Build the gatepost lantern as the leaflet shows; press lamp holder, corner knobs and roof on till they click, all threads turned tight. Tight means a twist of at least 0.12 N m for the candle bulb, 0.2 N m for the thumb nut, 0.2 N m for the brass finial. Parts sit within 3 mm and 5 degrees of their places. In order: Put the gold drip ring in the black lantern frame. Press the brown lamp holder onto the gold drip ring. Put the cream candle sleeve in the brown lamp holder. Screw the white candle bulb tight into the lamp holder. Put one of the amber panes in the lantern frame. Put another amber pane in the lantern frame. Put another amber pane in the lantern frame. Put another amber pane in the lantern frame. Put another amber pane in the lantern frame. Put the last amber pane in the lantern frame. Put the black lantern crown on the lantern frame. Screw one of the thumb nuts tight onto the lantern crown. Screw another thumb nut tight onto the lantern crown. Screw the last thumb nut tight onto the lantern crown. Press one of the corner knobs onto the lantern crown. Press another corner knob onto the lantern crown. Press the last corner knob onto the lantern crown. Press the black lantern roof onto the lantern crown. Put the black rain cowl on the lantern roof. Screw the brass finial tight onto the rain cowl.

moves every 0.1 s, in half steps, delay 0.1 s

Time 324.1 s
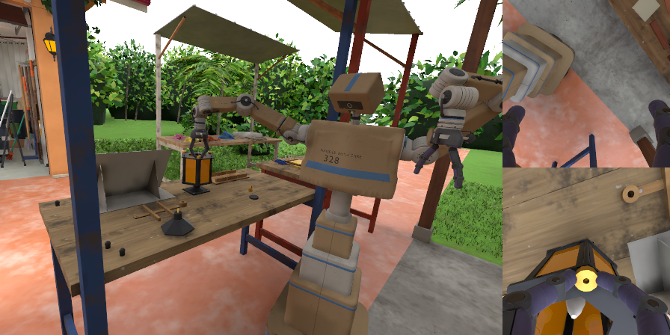C514 R437573574500600500408500460017t500483645i500517646e495501570 L651543431500600500511500401126t500575646i500426647e702475452

R505496503501558502500e498504499
R505494503501558502500
R505494503500556500500e499502496
R505496503500556500500
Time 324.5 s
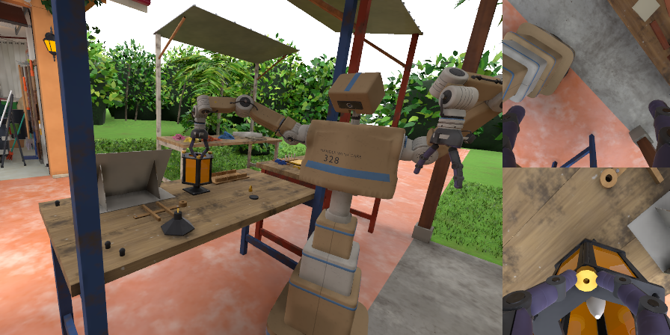C514 R437573574500600500400500502017t500483645i500517646e495503570 L651543431500600500511500401126t500575646i500426647e702475452

R505494505500556500500e498504494
R505494505500558500500
R505496503500558500500
R505496503500558500500
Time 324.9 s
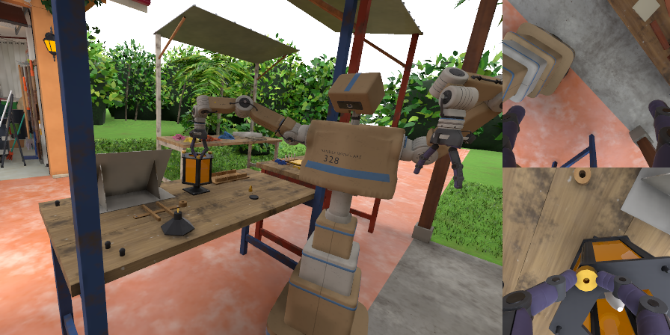C514 R437573574500600500409500541017t500483645i500517646e494503569 L651543431500600500511500401126t500575646i500426647e702475452

R507494504500558500500
R507496504500556500500
R507496502500542500500
R507496502502528499500
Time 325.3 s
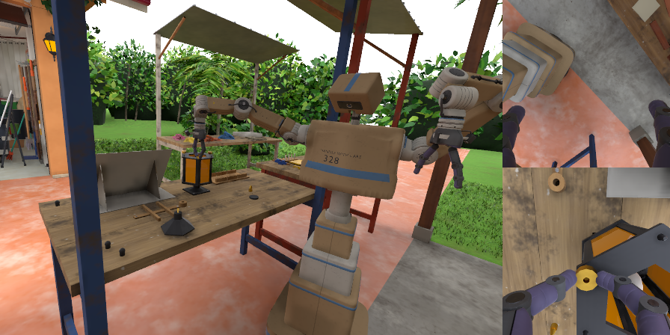C514 R437573574500600499433501575018t500483645i500517646e493506567 L651543431500600500511500401126t500575646i500426647e702475452

R506496500500498500500
hold
hold
hold
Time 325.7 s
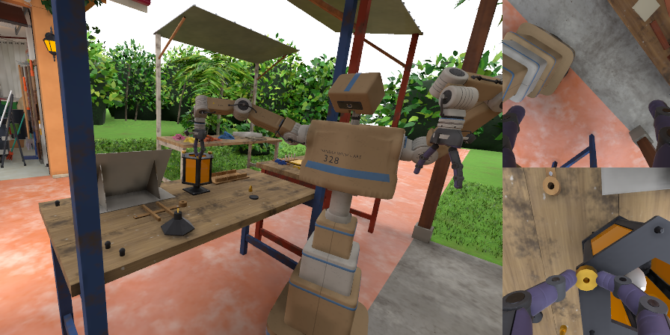C514 R437573574500600499437501578018t500483645i500517646e493506567 L651543431500600500511500401126t500575646i500426647e702475452

hold
Rt500519491i500472486
Rt500509497i500486495
Rt500499500i500500501
Rt500497500i500502500
Rt500496500i500503500
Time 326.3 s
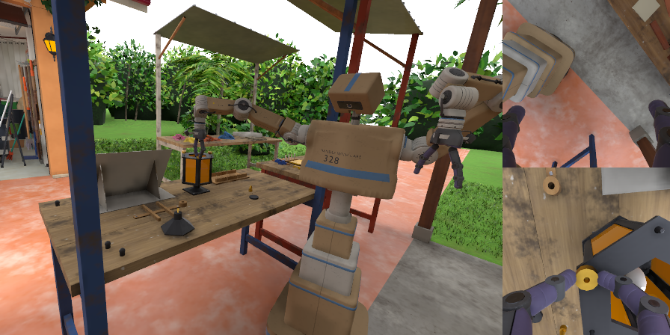C514 R437573574500600499437501578021t500481646i500519647e493506567 L651543431500600500511500401126t500575646i500426647e702475452

R504498501i500502499
hold
hold
R504496501
R504478501
